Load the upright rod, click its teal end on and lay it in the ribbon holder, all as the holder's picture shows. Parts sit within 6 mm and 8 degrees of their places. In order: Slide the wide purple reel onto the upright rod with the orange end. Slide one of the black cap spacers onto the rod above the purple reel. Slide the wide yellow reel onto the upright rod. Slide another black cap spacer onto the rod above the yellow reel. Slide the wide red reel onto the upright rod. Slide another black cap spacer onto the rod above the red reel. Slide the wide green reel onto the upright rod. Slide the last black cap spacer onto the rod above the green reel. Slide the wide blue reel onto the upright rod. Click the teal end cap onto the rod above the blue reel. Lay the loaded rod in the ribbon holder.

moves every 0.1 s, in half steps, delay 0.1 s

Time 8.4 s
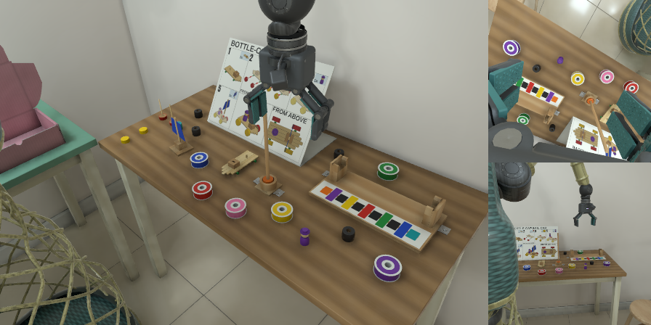C537 R513593402501600500415500553112e454431419

hold
R505506497498500501500
R514516496495500504500
R531536490488500508500
R549558482483500510497
R560574477480502514500e571598566
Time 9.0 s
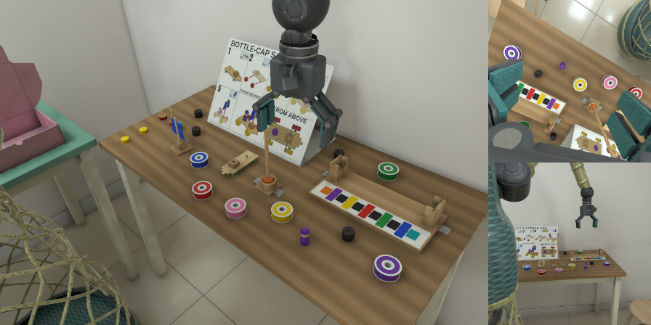C537 R518599400496600494415500553110e459437424

R565580474476502515485e576606544
R564580472474500514500e574604521
R564578472475500514481e571604505
R562576473477500513500e566606500
R562576473477500513500e557616513
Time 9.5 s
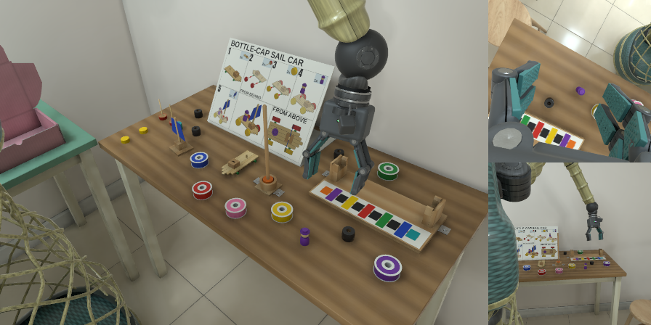C537 R536621392481594472416499554080e480466434

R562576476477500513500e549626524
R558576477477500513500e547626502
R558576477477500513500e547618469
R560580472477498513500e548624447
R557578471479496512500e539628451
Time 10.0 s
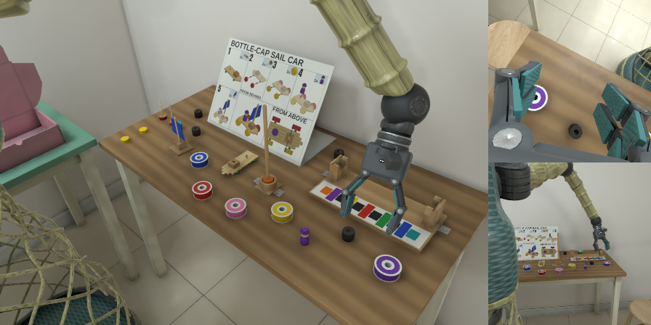C537 R553643385468582452416499554080e495500433

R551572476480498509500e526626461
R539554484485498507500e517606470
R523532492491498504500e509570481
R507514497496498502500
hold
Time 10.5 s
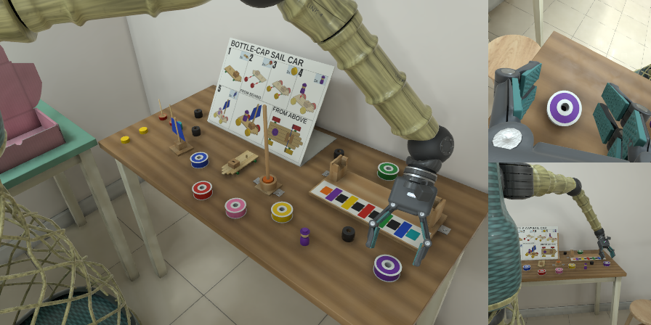C537 R565659379462571441415499553081e501530424

R490494507499500498500
hold
hold
R488490508499492498500
R489494510500482500500
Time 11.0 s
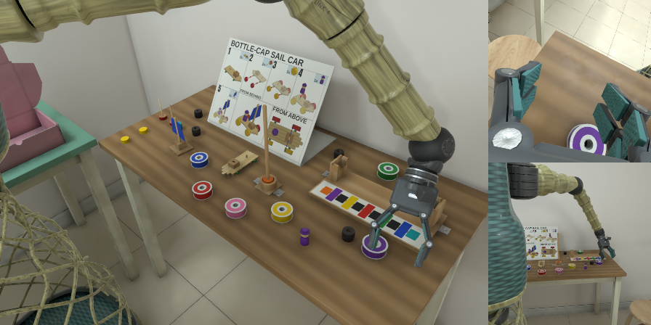C537 R566659379463571440415500553080e501527426

R491496518500470500500
R491498524498460501500
R492504530498456501500
R493508532500456500500
R490508531502456499500
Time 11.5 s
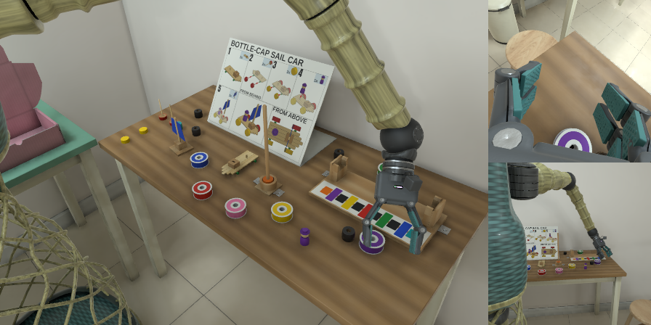C537 R564658384484570431402500522080e496520438

R490504531502454499500
R492502526500456500500
R495504522500462500500
R500506513500474500500
R504508505501484502500
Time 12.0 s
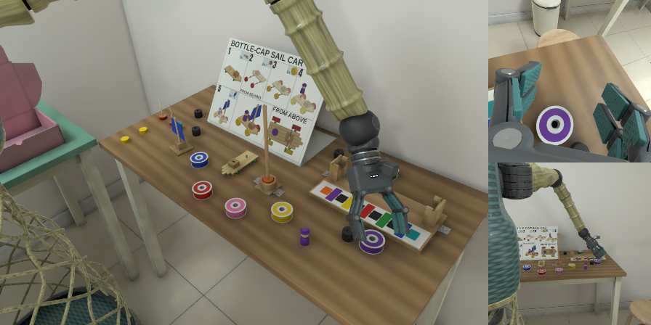C537 R561657393513570430401501483080e489517453

R508512494501492502500
hold
hold
hold
hold
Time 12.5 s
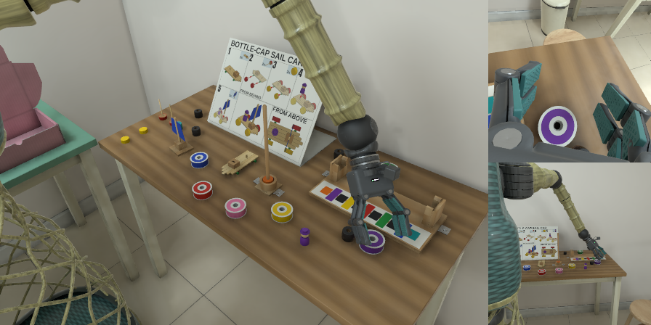C537 R563660392515571431403500478081e489518455

hold
hold
R495494503
R495496503
R497500499
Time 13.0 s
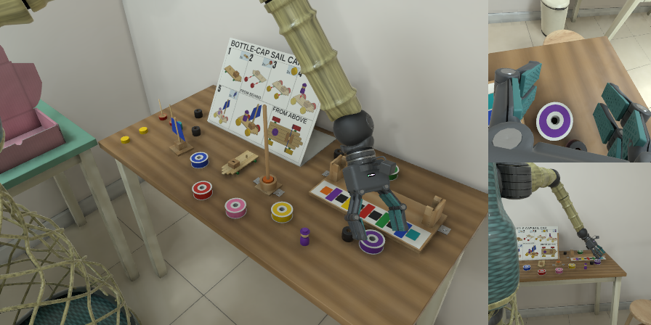C537 R561657394516570431403500478081e488517456

R503504496
hold
hold
hold
R497484495500492500500
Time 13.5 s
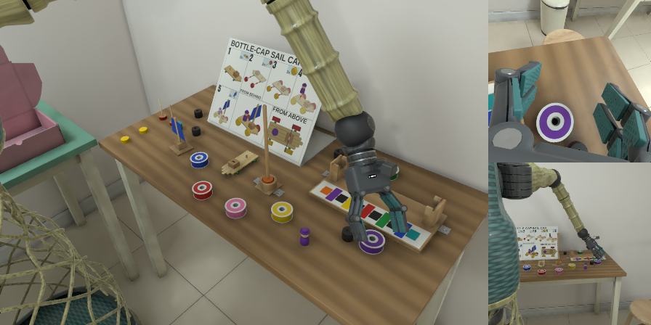C537 R561658393516571431403500478081e488517456

R501474484500482500500
R506456471502468499500
R512438464503456501500
R513426472503450501500
R511420490503448501500
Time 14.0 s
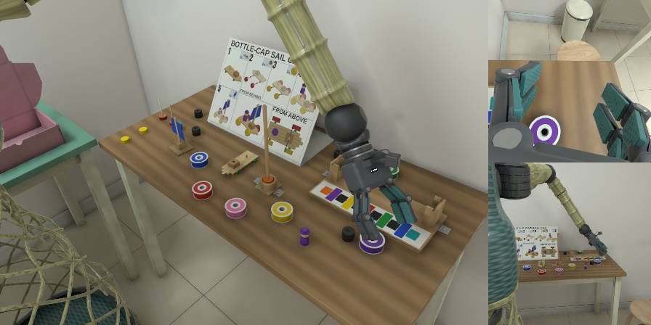C537 R563646386534572439413500451080e484510461

R507426525500446500500
R503444554497446499500e400584631
R495486571499448498500e406616610
R495528569500450500500
R493566547500448500500e441654548
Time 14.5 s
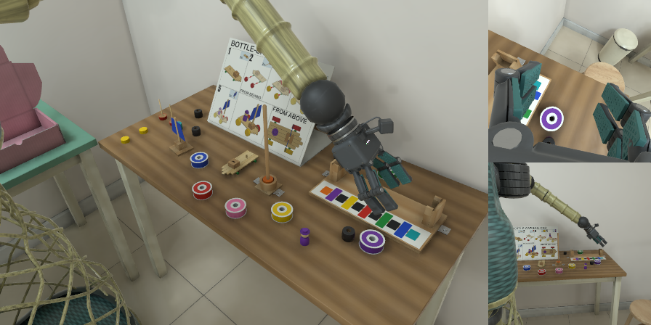C537 R564634398559572464448500415080e462523489

R492588521499446498500e477642507
R491586500500450496500e490634487
R491572486500456496500e493626477
R492554484501468497500e497598475
R496534486502482499500
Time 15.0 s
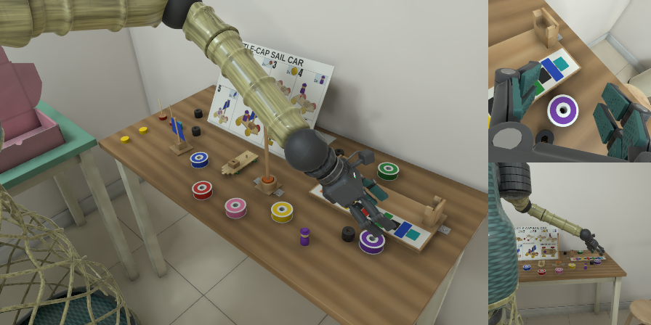C537 R562654401570571493491499400080e454560493

R497518493502490499500
hold
hold
hold
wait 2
R500500500
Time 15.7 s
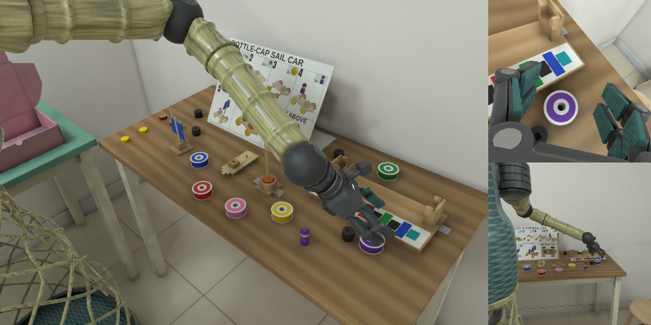C537 R562657400571571498497500400080e454568490

R504502498
R505506496
R503506496
R501502497
hold
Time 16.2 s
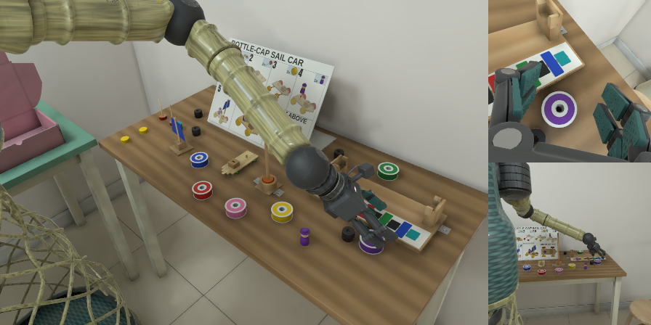C537 R563658400571571498497500400081e455569489

hold
hold
R499510503
R498524505498500501493
R498538505
R497544504500500500492
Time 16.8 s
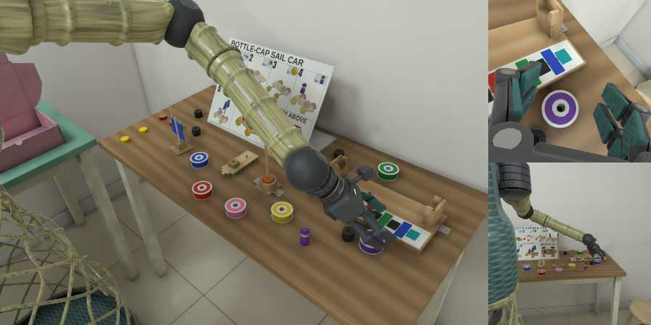C537 R563661400571571498497500400078e455571488

R498534501
R498520501
hold
hold
R500498500
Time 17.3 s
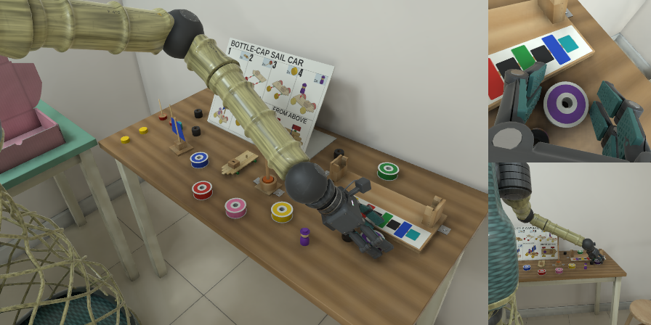C537 R562669400571571498497500400070e454576487

R500500500500500500481
hold
hold
hold
hold
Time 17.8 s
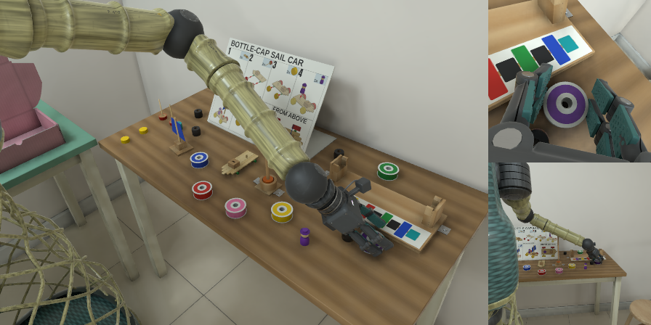C537 R563669401570571498497500400055e454576487

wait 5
R498496501
hold
hold
hold
R500486500500500500490
R498468501500502500500
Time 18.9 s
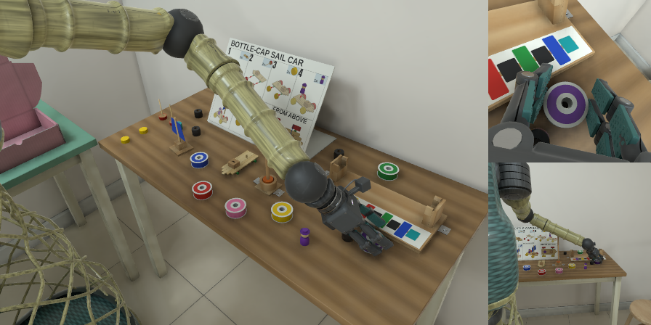C537 R562668401570571498497500400055e454576487

R494444511499510498500
R488426526499518498500
R479420545499522498500
R471424560499526498500
R467430571500526500500
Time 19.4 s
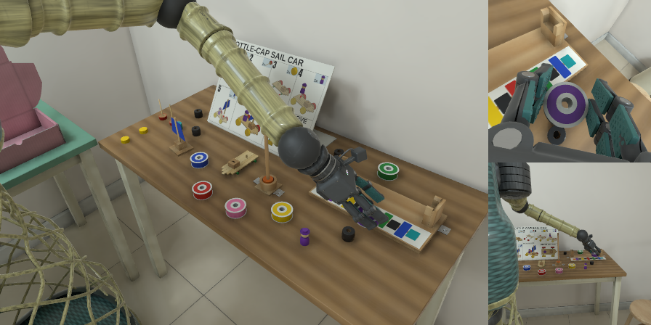C537 R559651408571570488483500401055e450560495

R465434576499526503500
R461440578499526503500
R461444578499524503500
R460446580501524502500
R458446581501526502500
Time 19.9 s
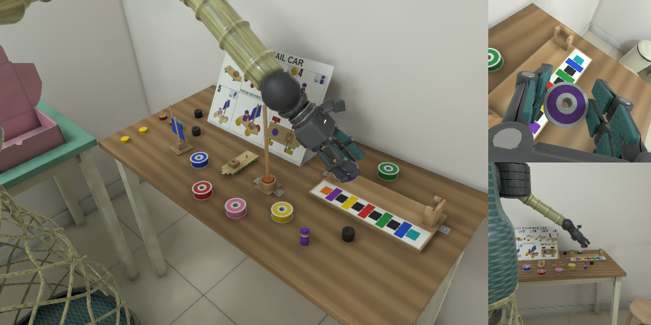C537 R549634428565571472461500408055e438528507

R455448578501526502500
R453448579499524503500
R450448576499526503500
R447450575501526502500
R443450573500526500500
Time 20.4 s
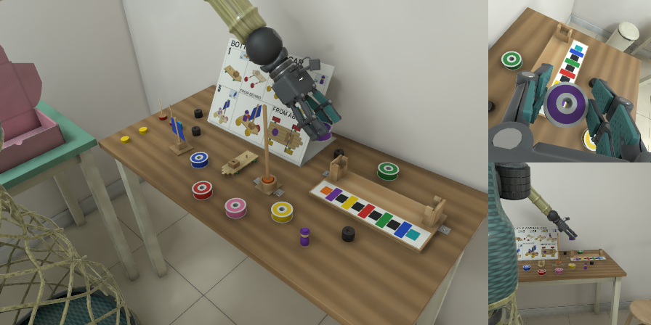C537 R538622447557571459442500419055e429495506

R438450571500526500500e458432491
R433450564500526500500
R427452556500528500500
R416458543498528501500
R411464526498526501500
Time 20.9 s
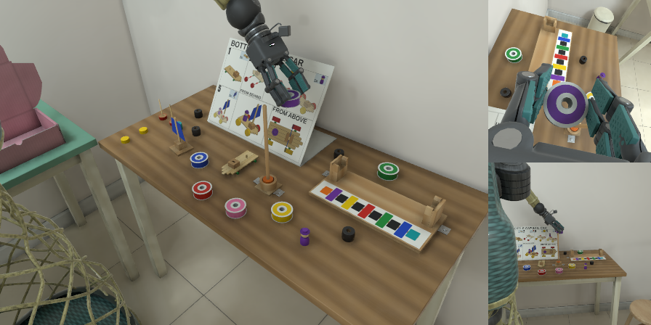C537 R518607466545571445422501437055e416476504

R415472511500524500500
R424480502500520500500e480456481
R446490497498514501500e502464477
R471496494499510503500e508478483
R488500497e506490493
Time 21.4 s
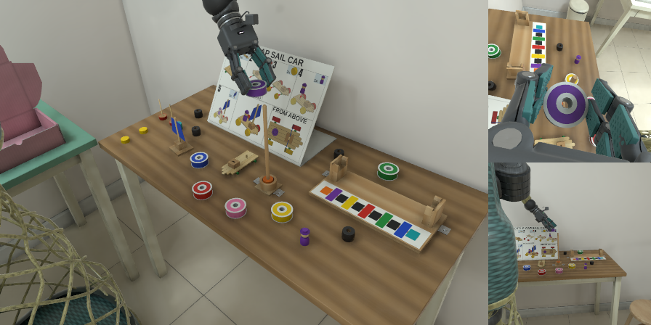C537 R499601468535570438412501452055e407465501

Re504498498
hold
hold
R507498486500500500506
R515500471
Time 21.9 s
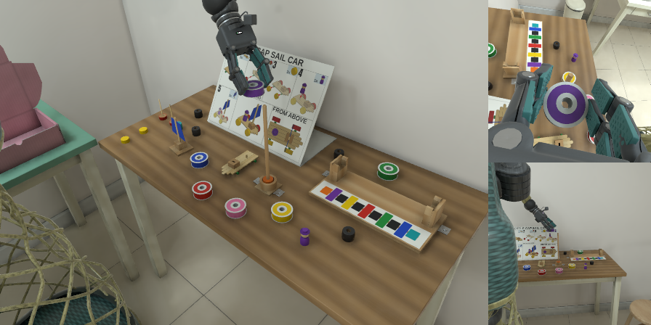C537 R499601467533571437412500453055e408464500

R520502458
R524502451
R521504459
R512504474
R505504487
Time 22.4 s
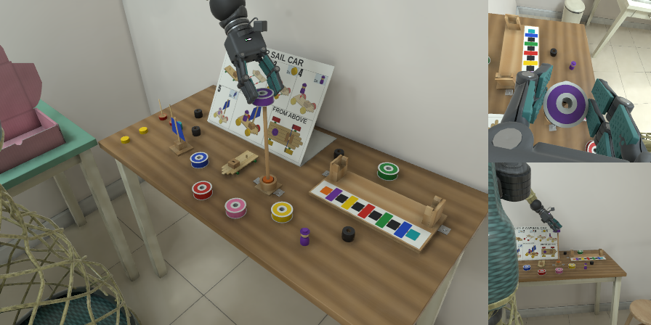C537 R504602456533571438412500453055e414464498

R500504496
R499508498
R500512500
R500514500
R500516500
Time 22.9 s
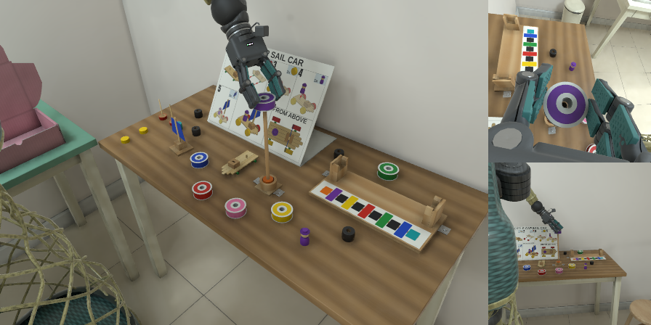C537 R505604455533571437412500453055e415467499

R498526501
R498540501
R500562500
R500580500
R500588500
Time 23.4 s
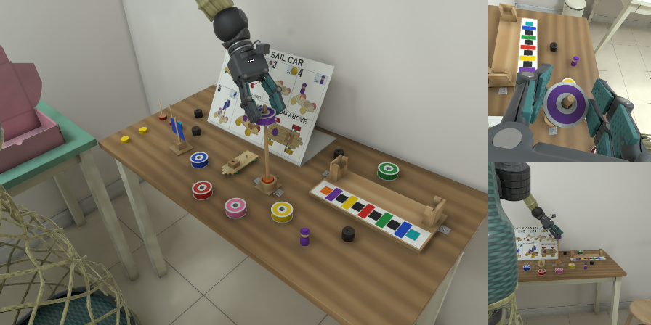C537 R505616455533571437411499454055e418475503

R497588499
R497588499
R497590499
R500588500
R500588500
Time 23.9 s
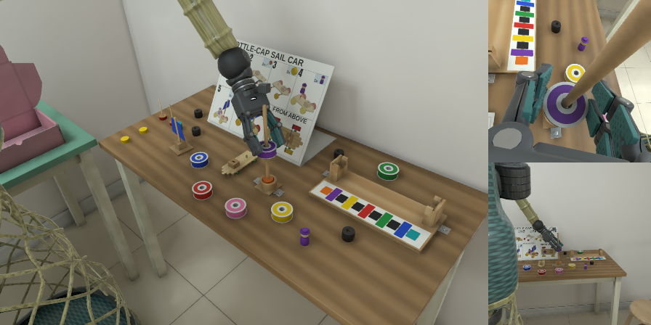C537 R505642455533570437411499453055e424497509

R497580499
R497568499
R498546501
R498528501502500499516
R500512500
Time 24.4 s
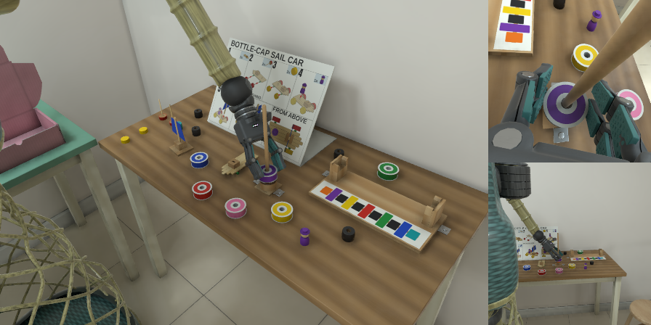C537 R505660455533570437412500453055e427516512

R500502500
hold
hold
hold
hold
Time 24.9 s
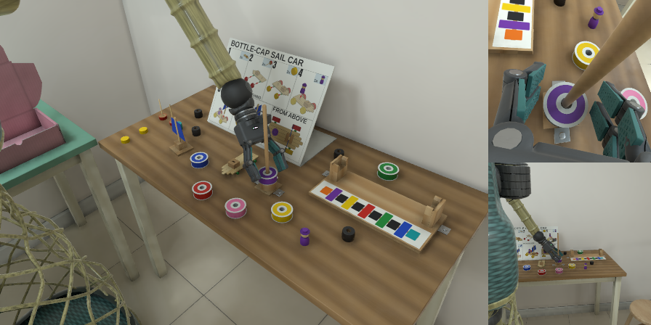C537 R505661455533571438412500453071e427517512

hold
R494490507
R489478518
R482458533
R479440536501502502500
R487420519504506503500
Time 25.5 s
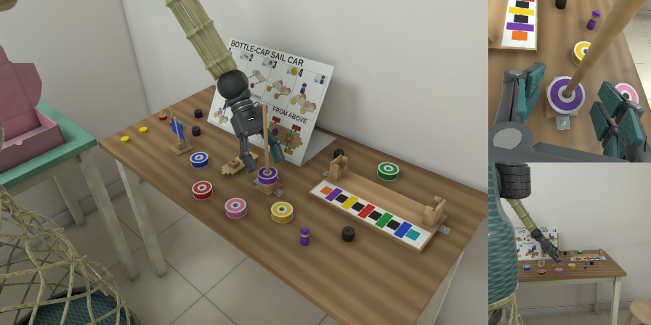C537 R502654460533571438412500453071e424512512

R500408496506510504500
R512406474509512505500
R521410459509512505497
R527416450506510504500
R532422445506510504491
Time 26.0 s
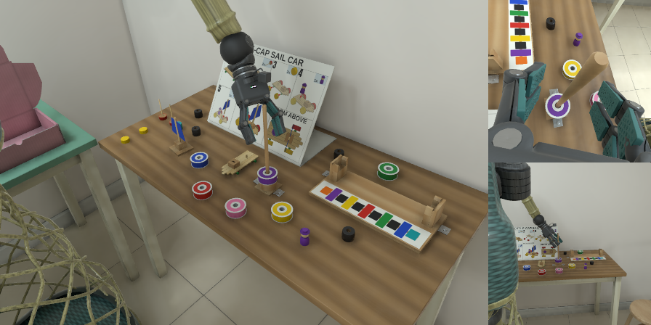C537 R504630455525576440408500461068e429485503

R541438437505512502500e545440441
R551456430504512500495
R559484428501514502500
R564512428498514501500
R564538433495514498500
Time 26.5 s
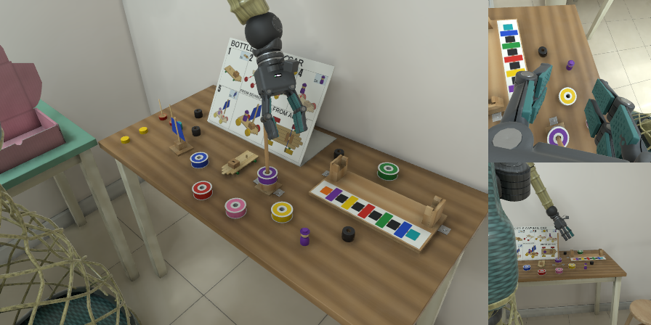C537 R517618437517579441404500473057e443471486

R561552441494514496500
R557558447494514496500
R555564448495514498497
R553568449493514499500
R552572450492514497500
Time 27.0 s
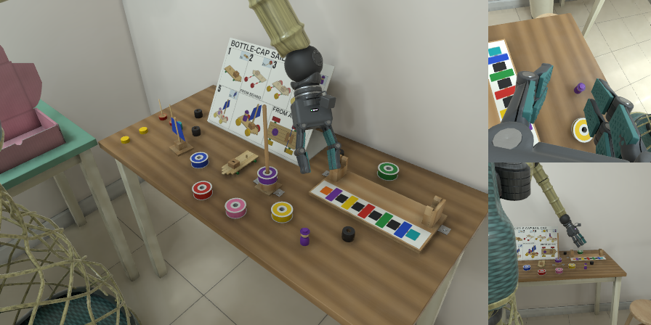C537 R534634420508575435401499487053e463488479

R549572453495514498500
R547570454495514498500
R541562456495514498500
R534554464497510499500
R522536476499506498500
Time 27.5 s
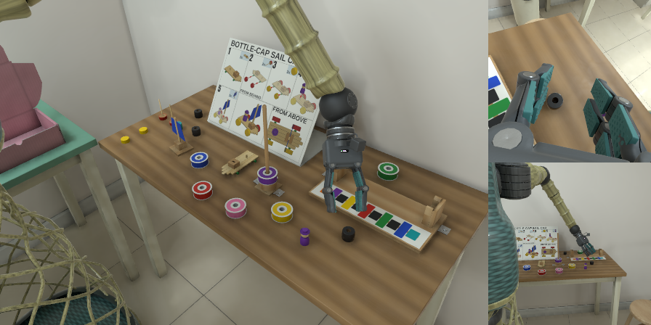C537 R547653407499571430400499501054e479513470

R511520486499504498500
R505506496
hold
hold
R496512502
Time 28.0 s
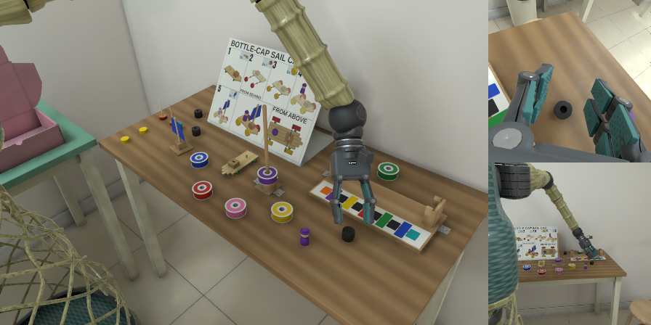C537 R550657404498571429400500503054e482520466

R495528503500500500494
R496542500
R498548501500500500490
R497540499
R498524501
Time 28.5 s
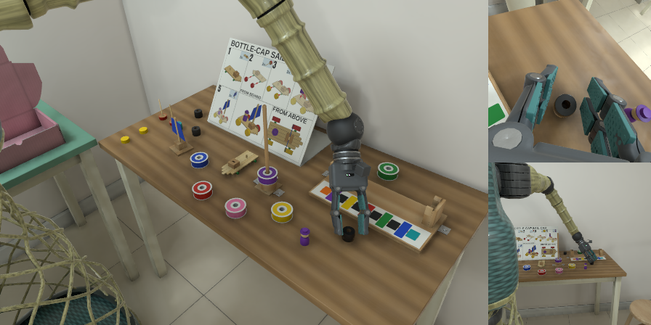C537 R549667405497571429400500504043e483528465

hold
hold
R497498499500500500482
hold
hold
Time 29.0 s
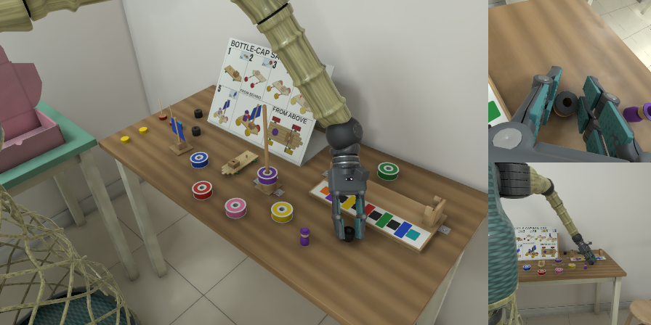C537 R549669404497571429400500503029e483531465

hold
hold
R500500500500500500496
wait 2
R498484501500500500490
R497466504
R490440516500508500500
R479422532499518498500
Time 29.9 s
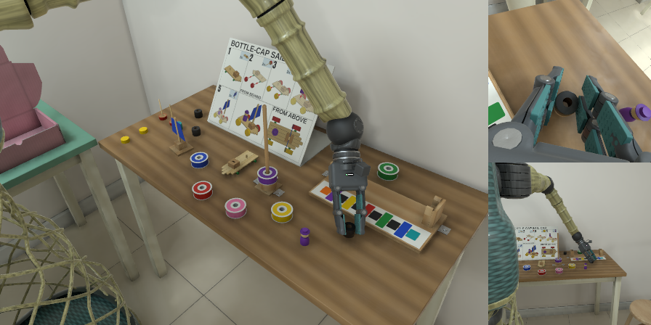C537 R549664405497571429400500504029e483527466

R471412547499524498500e483428515
R464412556498528501500e478428515
R462414562499528503500e477432513
R462416562499528503500
R460416565498528501500
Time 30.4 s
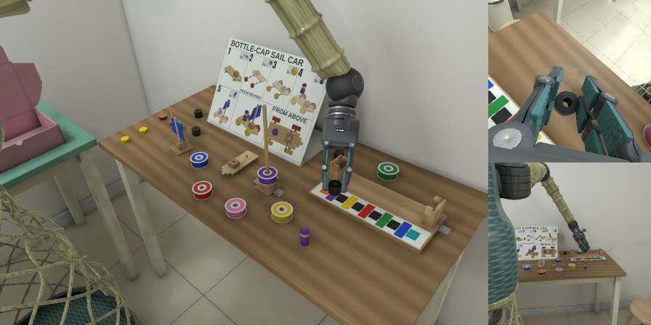C537 R540641419482571432404500527029e478508469

R457418569500528500500
R455422574500528500500
R456428576500528500500
R454432577501528502500
R450434578501528502500
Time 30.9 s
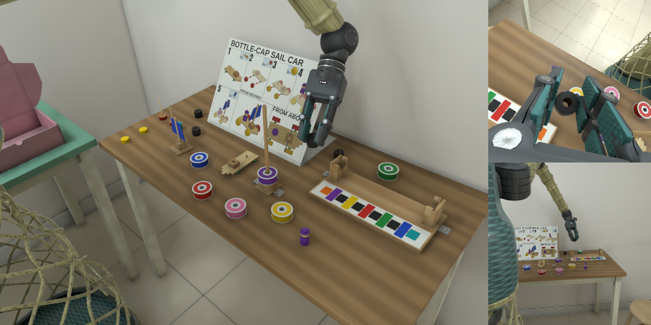C537 R529620438466572439413501550029e470490472

R445436576499528503500
R439440573499526503500
R440448565498524501500
R448456555498520501500e467470515
R463470539499516503500
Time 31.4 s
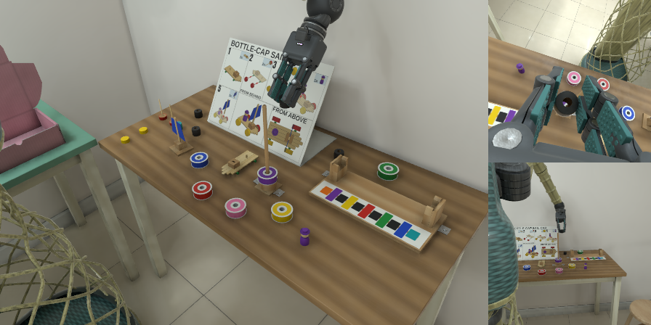C537 R514605458452571449427501569029e461477475

R476482524499510503500
R488492512
hold
hold
hold
R491500491500500500506
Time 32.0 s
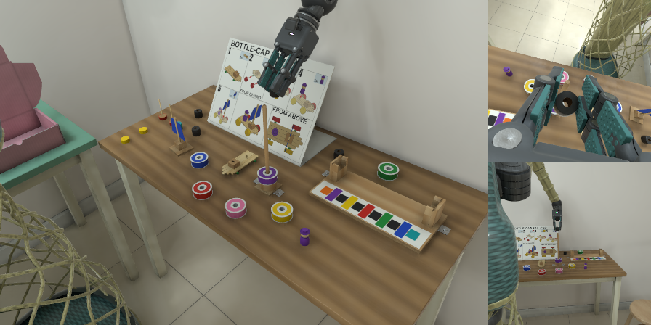C537 R510601462448571451432500573029e457474476

R483500482
R475500474
R471500471
R474502477
R482502484
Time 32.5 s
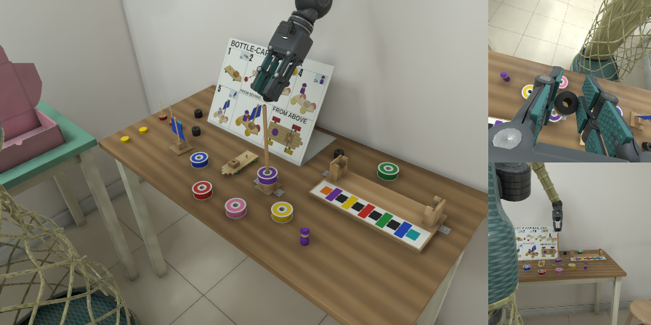C537 R505602457448571452432500573029e456471475

R492504493
R496506497
R499508498
R500510500
R498512501
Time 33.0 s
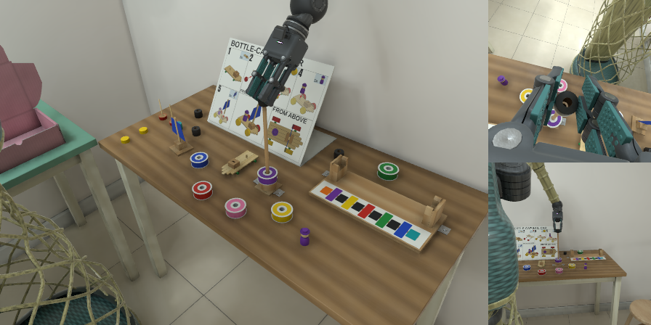C537 R503603455448571451432500573029e456471475

R498512501
hold
R497502499
R497500499
hold
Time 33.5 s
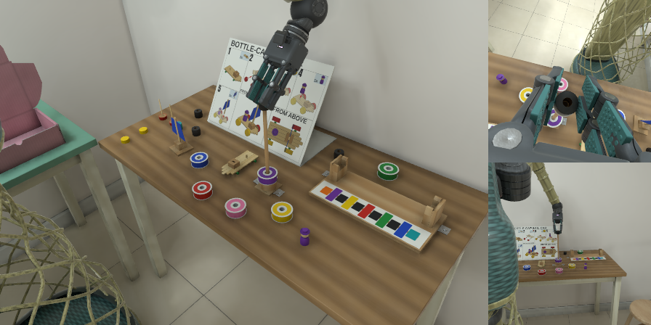C537 R503606455448571451432500573029e457472476

R500502500
R500516500
R498534501
R498560501e518546514
R500584500e523564516
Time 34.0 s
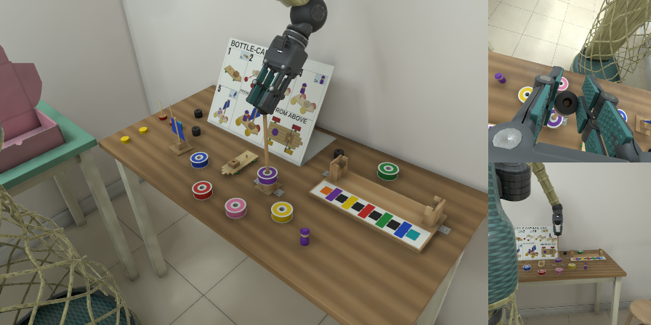C537 R502610455448570451432500573029e458475476

R500598500e528574513
R500600500e527576512
R499598498e526576508
R497598499e521578508
R496590502e521574503
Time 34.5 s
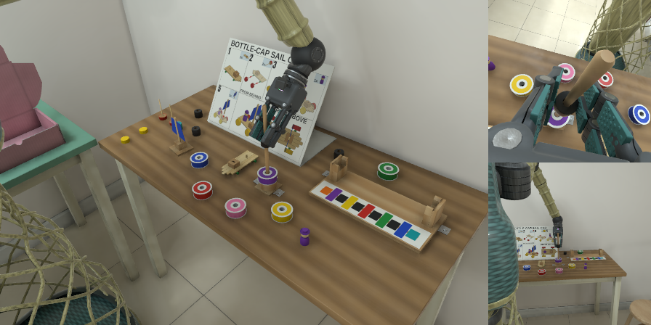C537 R503636455448570451431500573029e465496480

R498580501e517568503
R499560498e512550501
R499536498502500499516e508530498
R497514499e502510499
hold
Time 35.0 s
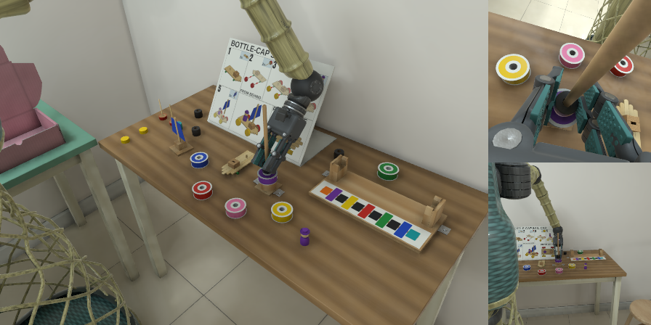C537 R503655455448570451432500573029e470512481

hold
hold
hold
R505490506
R514480516500502500500
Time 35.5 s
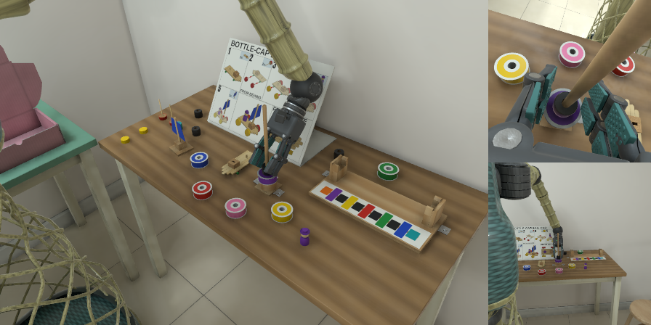C537 R503656455448571452431500573045e469513481

R527462525500504500500
R539450531500508500500
R552448522501514497500
R560458501501518497500
R555482466500516500500
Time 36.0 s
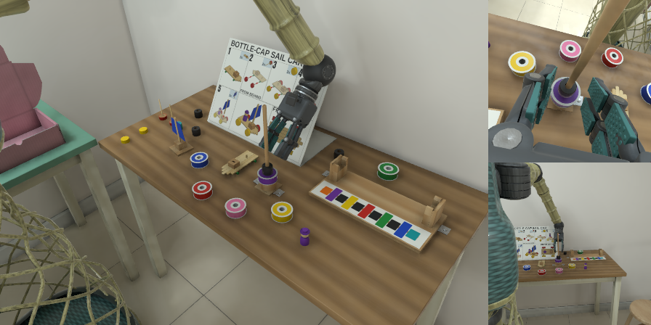C537 R512645461446571455436500577045e471508478

R541504437500514500522
R516522420500512500500e532512461
R490532417500510500535e525512468
R471540419500510500500e522514472
R464542427500508500500
